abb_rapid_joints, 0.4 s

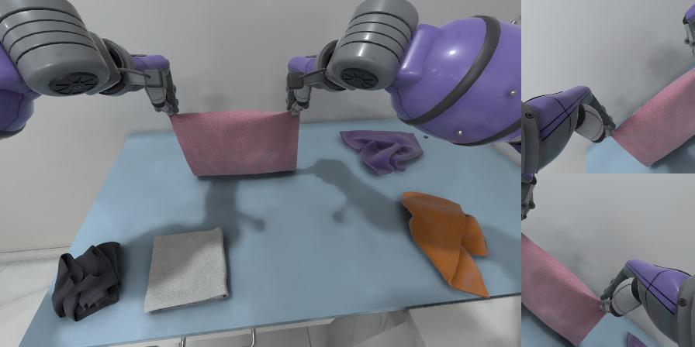R joints 108 47 -68 117 42 -77 59, 587 -117 1040, 31 4 -95, 94 14 31, 0, tips 16 36 125, 21 51 126, 3 51 126, -13 47 122. L joints 119 51 -80 118 46 -71 64, 586 127 1051, 31 -4 -95, -94 13 -32, 0, tips 12 -41 123, 20 -47 125, 5 -49 125, -13 -47 121. Torso joints 390. Base. Head -6 46. Camera 179 -8 1270, 69 -7 -72, -10 -100 0
T_ROB_R: MoveAbsJ [107.7,46.9,-67.6,117.4,42.0,-76.7,59.1], vmax, fine, tool0;
T_ROB_R: g_MoveTo 0.0;
T_ROB_R: Set_thumb [16.1,36.4,125.0];
T_ROB_R: Set_index [21.3,51.4,126.0];
T_ROB_R: Set_middle [3.0,50.8,125.7];
T_ROB_R: Set_ring [-12.6,46.9,121.9];
T_ROB_L: MoveAbsJ [119.3,50.6,-79.9,117.9,45.9,-71.1,64.3], vmax, fine, tool0;
T_ROB_L: g_MoveTo 0.0;
T_ROB_L: Set_thumb [12.3,-41.2,123.4];
T_ROB_L: Set_index [20.4,-47.3,124.6];
T_ROB_L: Set_middle [5.3,-49.2,124.8];
T_ROB_L: Set_ring [-12.7,-47.2,121.5];
Set_torso [389.6];
Set_base [0.0,0.0,0.0];
Set_head [-5.6,45.9];

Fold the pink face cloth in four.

T_ROB_R: MoveAbsJ [106.2,49.4,-69.2,123.4,42.2,-78.9,62.9], vmax, fine, tool0;
T_ROB_R: Set_thumb [18.9,72.1,107.4];
T_ROB_R: Set_index [18.7,29.0,115.5];
T_ROB_R: Set_middle [4.7,40.5,120.0];
T_ROB_L: MoveAbsJ [117.2,52.7,-80.3,123.8,45.9,-73.8,67.2], vmax, fine, tool0;
T_ROB_L: Set_thumb [18.8,-70.4,108.5];
T_ROB_L: Set_index [19.2,-30.3,116.2];
T_ROB_L: Set_middle [5.0,-40.0,119.6];
T_ROB_L: Set_ring [-12.6,-47.6,121.4];
Set_base [-0.2,0.0,0.0];
Set_head [-5.7,45.9];
